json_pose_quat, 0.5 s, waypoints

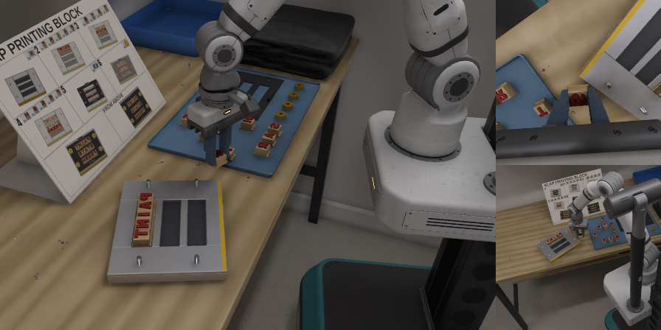R 494 169 77, 0 -1 -100, 63 77 -1, 25. Camera 397 988 655, 4 -81 -59, -100 -8 5
{"arm": {"position": [0.494, 0.169, 0.077], "rotation": [0.000, -0.337, -0.942, 0.003], "gripper": 0.025}}

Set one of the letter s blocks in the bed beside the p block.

{"arm": {"position": [0.563, 0.260, 0.073], "rotation": [0.000, -0.635, -0.772, -0.001], "gripper": 0.019}}
